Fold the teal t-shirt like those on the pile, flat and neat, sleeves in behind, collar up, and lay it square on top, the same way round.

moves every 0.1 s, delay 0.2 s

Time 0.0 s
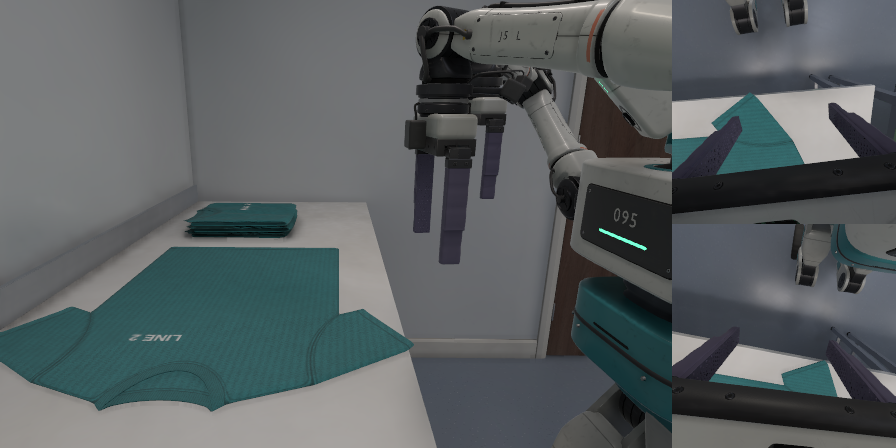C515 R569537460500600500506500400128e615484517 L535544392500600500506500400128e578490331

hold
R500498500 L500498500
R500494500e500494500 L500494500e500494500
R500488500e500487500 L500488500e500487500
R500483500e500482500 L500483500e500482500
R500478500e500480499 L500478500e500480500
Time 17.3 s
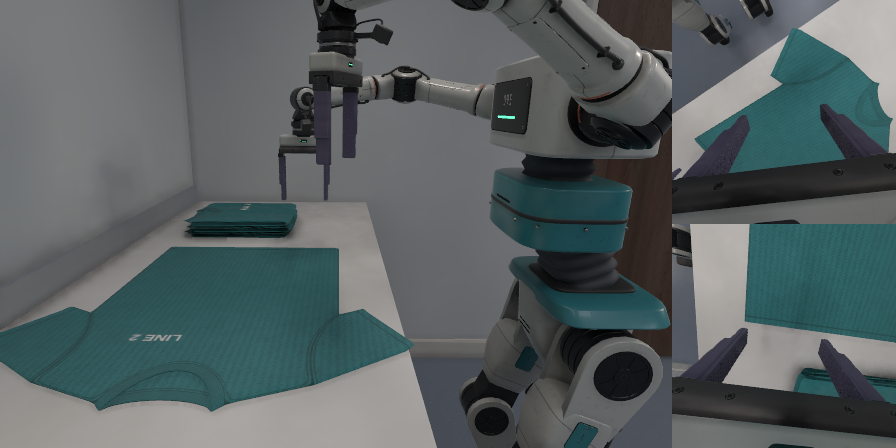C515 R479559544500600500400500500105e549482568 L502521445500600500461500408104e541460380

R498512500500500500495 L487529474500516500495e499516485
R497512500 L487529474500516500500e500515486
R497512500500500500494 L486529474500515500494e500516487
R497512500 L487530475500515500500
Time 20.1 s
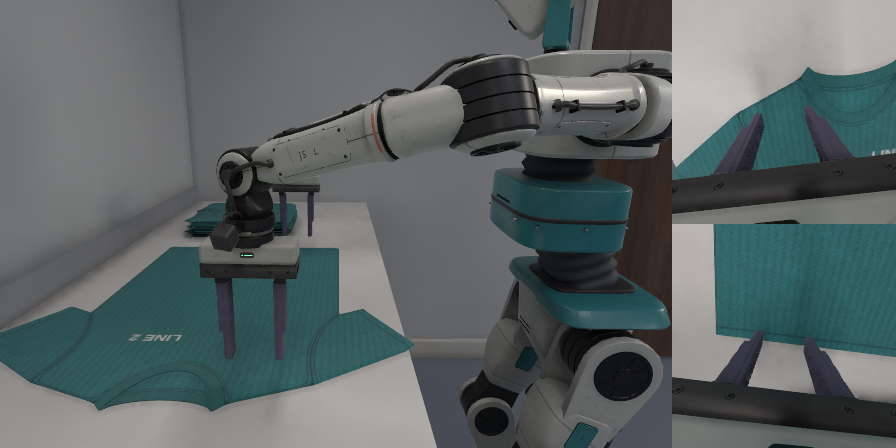C515 R473586544500600500400500501060e543496562 L472586389499600500400499501061e540497362

R501515498 L503515499
R500514499 L502514499
R501512499 L502512498
R500508499 L501508499
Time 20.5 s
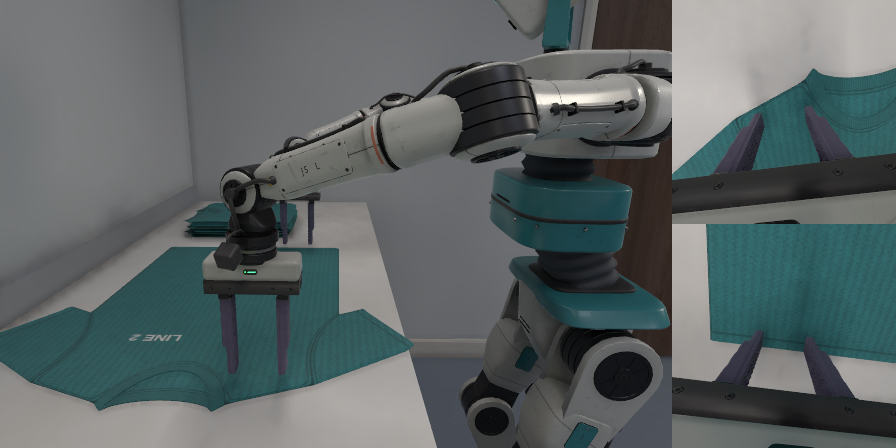C515 R473592543500600500400500501060e543499561 L473592388500600500400500501061e540499362

R500506499 L501505500
R500505500 L500504500
R500504500 L500504500
R500503500 L500503500
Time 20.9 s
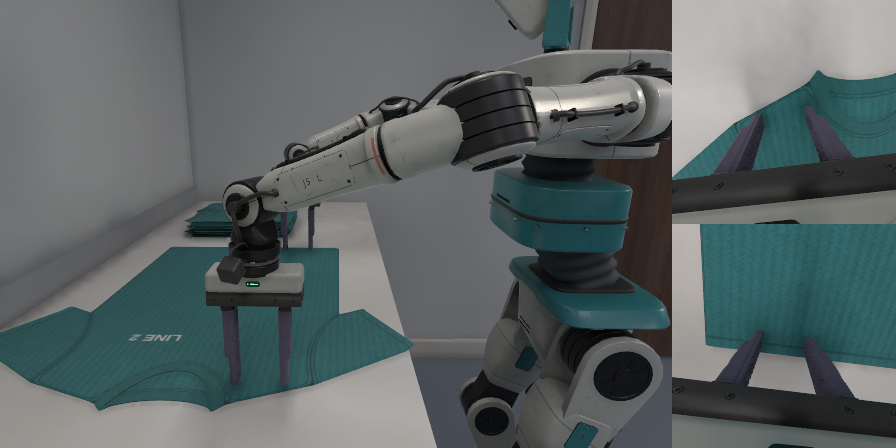C515 R474596543500600500400500501060e542502560 L474595388500600500400500501061e540501362

R500503500 L500503500
R500503500 L500503500
L500502500500500500497
L500501500500500500509
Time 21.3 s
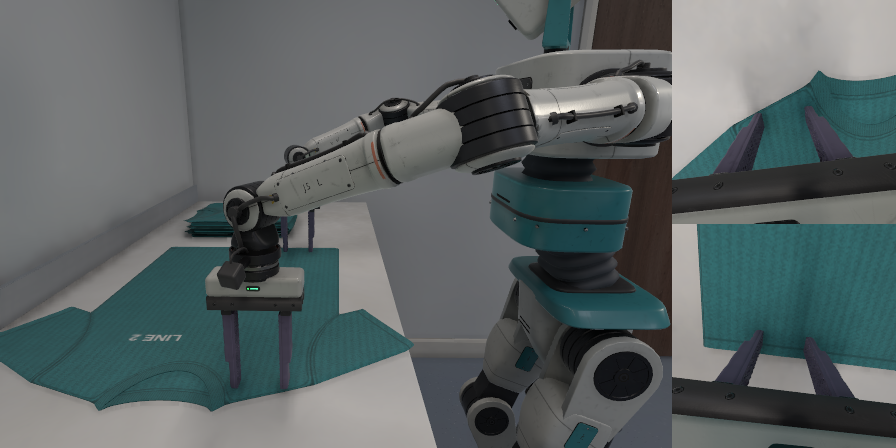C515 R474597543500600500400500501060e542503559 L474597388499600500400499500061e540502362

hold
L500501500
hold
hold
hold
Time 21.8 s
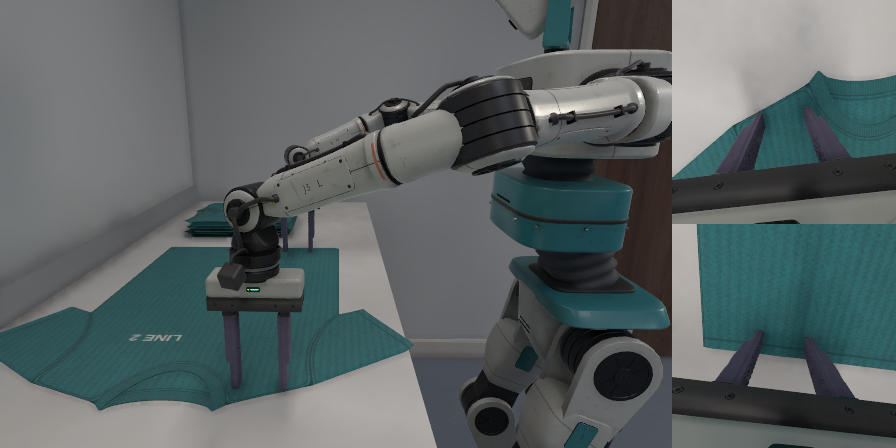C515 R474597543500600500400500501060e542503559 L474597388499600500400499501060e539502362

hold
R500502500500500500493 L500501500500500499494
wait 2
R500502500500500500504
hold
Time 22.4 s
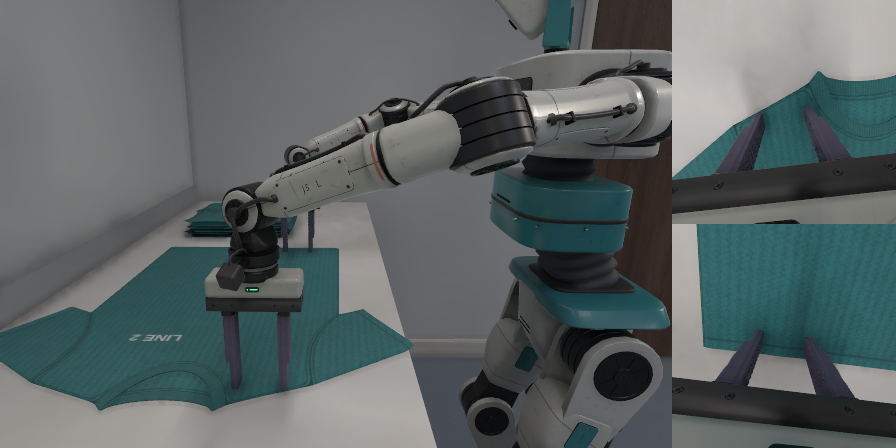C515 R474597543500600500400500501060e542503559 L474597388500600500400500500058e539503363

hold
hold
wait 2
R501502500500500500497
hold
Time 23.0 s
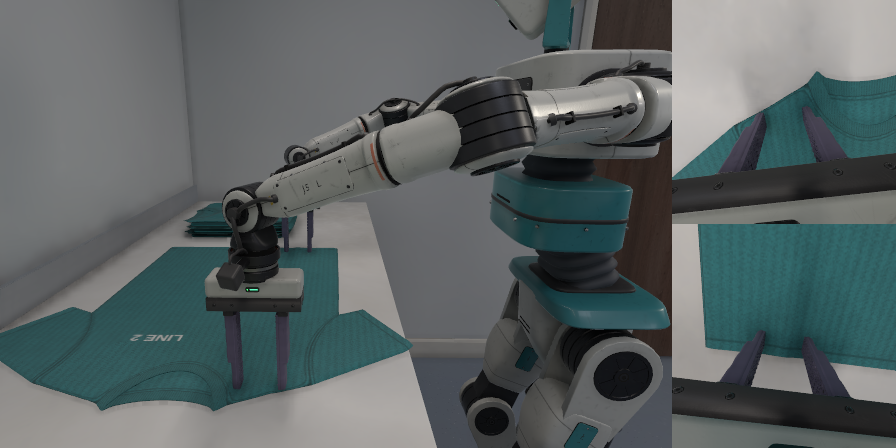C515 R473597543500600500400500501054e542503559 L474597388500600500400500501054e539503363

R500502500500500500490
R500502500500500500490
R500502500500500500510
hold
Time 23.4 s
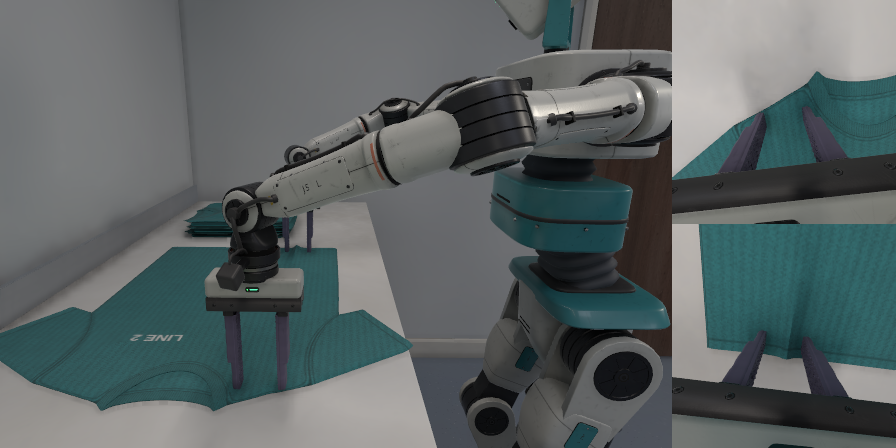C515 R473597543499600500400499501044e542503559 L474597388500600500400500500054e539503363

hold
hold
R501502501
hold
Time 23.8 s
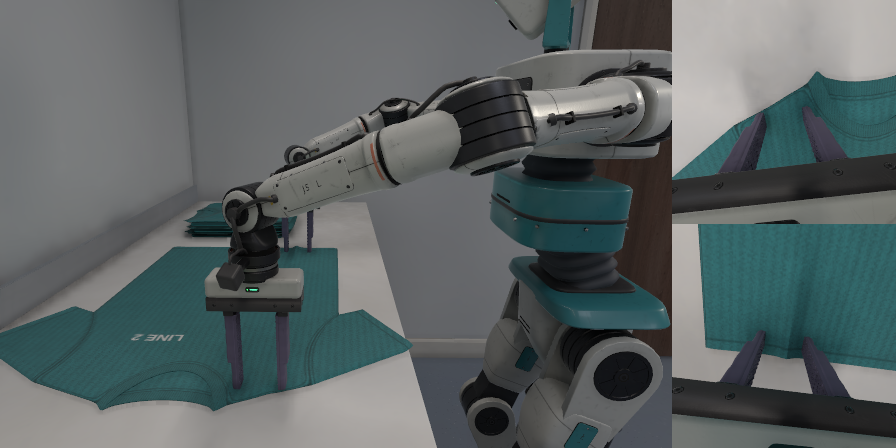C515 R473597543499600500400499501054e542503559 L474597388500600500400500500054e539503363

hold
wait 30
R500502500500500499493 L500501500500500500494
hold
hold
